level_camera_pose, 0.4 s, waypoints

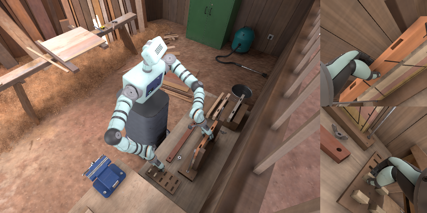R 3 1242 452, 0 100 0, 80 0 -60, 6, tips 12 30 105, 17 49 105, 4 49 105. L 307 1045 590, 4 100 -1, -83 4 56, 17, tips 12 -30 105, 17 -60 104, 4 -60 105. Base. Camera 1286, 0 77 64, 100 0 0
R501811363500600500580500440006t500500500i500500500m500500500 L577761398504600499417504556017t500500500i500500500m500500500 B500500500

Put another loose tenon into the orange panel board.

R501811363500600500580500440000t500508498i500495498m500497499 L577764398504600499417504556003t500487496i500507498m500506498
